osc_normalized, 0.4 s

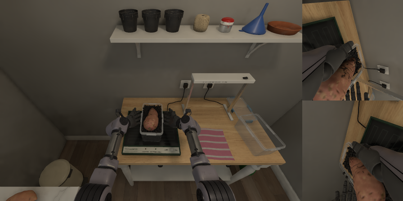R 762 -56 1017, 37 92 8, 61 -18 -78, 28, tips 56 104 74, 30 143 97, 5 151 105, -19 139 103, -44 120 88. L 764 39 1020, 42 -91 6, -61 -23 76, 29, tips 55 -104 75, 30 -143 97, 5 -152 103, -20 -143 100, -44 -121 85. Base. Head 0 46. Camera 239 0 1671, 69 0 -72, 0 -100 0

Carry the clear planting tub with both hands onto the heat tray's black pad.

[0.002, -0.024, -0.049, 0.000, 0.000, 0.000, 0.82, 0.000, 0.000, 0.000, 0.000, 0.000, 0.000, 0.000, 0.007, -0.010, 0.000, 0.000, 0.000, -0.006, 0.014, -0.015, 0.001, 0.023, -0.050, 0.000, 0.000, 0.000, 0.78, 0.000, 0.000, 0.000, 0.000, 0.000, 0.000, 0.000, 0.010, 0.004, 0.001, 0.007, 0.002, -0.001, -0.004, 0.002, 0.000, 0.000, 0.000, 0.000, 0.000]
